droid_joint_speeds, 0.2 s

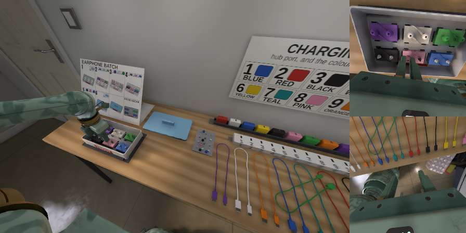R joints 121 108 -95 135 140 -127 74, 304 -439 931, 1 0 -100, 0 -100 0, 56. L joints 117 91 -120 121 107 -91 49, 382 437 806, 1 1 -100, -16 -99 -1, 11. Torso joints 220. Base. Camera 196 27 1256, 67 24 -70, 34 -94 0

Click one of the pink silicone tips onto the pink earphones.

[0.00, 0.00, 0.00, 0.00, 0.00, 0.00, 0.00, 0.49, 0.00, 0.00, 0.00, 0.00, 0.00, 0.00, 0.00, 0.76, 0.000, 0.000, 0.000, 0.00]
